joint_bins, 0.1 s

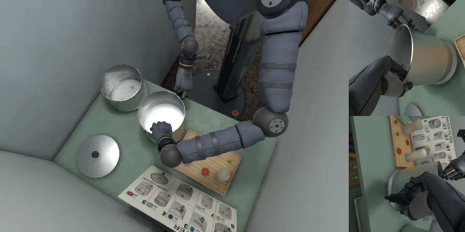R joints 15 11 -76 104 -9 -61 0, 329 115 116, 42 -12 -90, 28 96 0, 26, tips 15 26 124, 24 68 125, 6 66 125, -10 43 56, -22 41 51. L joints 31 48 -39 77 101 -76 -128, 511 275 175, 39 -26 -88, 55 83 0, 0, tips 16 -42 124, 24 -54 125, 6 -54 126, -10 -43 56, -22 -42 51. Torso joints 855. Base. Camera 508 519 995, -11 -33 -94, -88 46 -6

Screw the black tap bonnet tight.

129 129 128 128 130 129 127 31 128 127 128 128 128 128 128 128 128 128 128 128 128 128 128 128 128 128 128 128 128 128 0 128 128 128 128 128 128 128 128 128 128 128 128 128 128 128 128 128 128 128
